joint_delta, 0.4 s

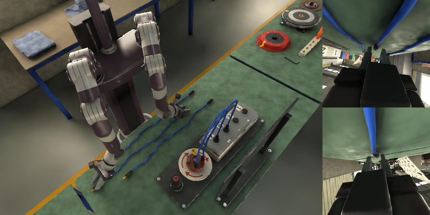R joints 23 67 39 72 -112 51 -1, 367 -495 28, 0 -78 -63, 100 -1 1, 27. L joints -33 74 25 74 -54 53 -7, 383 150 29, 3 75 -66, -100 3 -1, 27. Torso joints 881. Base. Camera 875 -389 1066, -48 35 -81, 68 72 -9

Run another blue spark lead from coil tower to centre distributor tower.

R501521496482498499500500 L499519497483499498501500 B500500500
